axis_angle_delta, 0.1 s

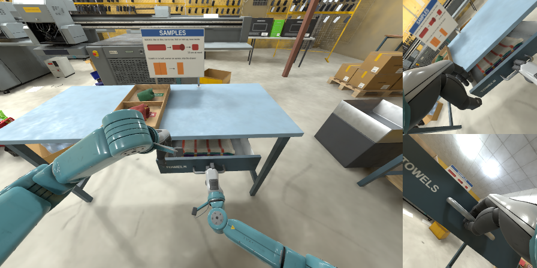R 550 -38 723, 81 2 -58, 58 2 81, 0, tips 13 44 122, 21 49 124, 5 49 122. L 473 118 923, 0 0 -100, -100 -2 0, 45, tips 15 -16 124, 21 -77 125, 4 -77 125. Base. Head 0 42. Camera 190 0 1278, 74 0 -67, 0 -100 0

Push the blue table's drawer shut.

right position: 3.1 0.0 0.6; rotation: 0.53 0.40 -0.74 0.3; thumb: 0.6 2.9 -1.6; index: -0.1 -1.7 -1.0; middle: 0.0 -0.4 -0.2
left position: 0.0 0.0 0.0; gripper: 4.5; thumb: 0.0 0.0 0.0; index: 0.1 0.0 0.0; middle: 0.0 0.0 0.0
base: 0.0 0.0 0.0
head: 0.1 -0.1
